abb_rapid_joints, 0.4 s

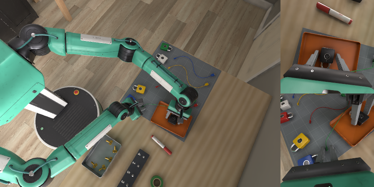R joints 82 -17 -103 66 -109 41 -158, 559 360 24, 24 57 -79, 94 -35 4, 17. L joints 63 43 -53 58 84 -87 -71, 735 410 21, 7 -34 -94, -98 -19 -1, 60. Torso joints 572. Camera 688 174 927, -19 25 -95, 79 61 0
T_ROB_R: MoveAbsJ [82.1,-16.6,-102.9,65.8,-108.5,41.3,-158.0], vmax, fine, tool0;
T_ROB_R: g_MoveTo 17.3;
T_ROB_L: MoveAbsJ [63.2,43.0,-53.4,58.1,83.6,-86.6,-71.5], vmax, fine, tool0;
T_ROB_L: g_MoveTo 60.3;
Set_torso [571.6];

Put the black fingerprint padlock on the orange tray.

T_ROB_R: MoveAbsJ [88.3,-10.0,-100.5,78.4,-108.7,45.2,-152.3], vmax, fine, tool0;
T_ROB_R: g_MoveTo 32.2;
T_ROB_L: MoveAbsJ [64.2,43.6,-52.9,59.2,83.8,-88.0,-70.5], vmax, fine, tool0;
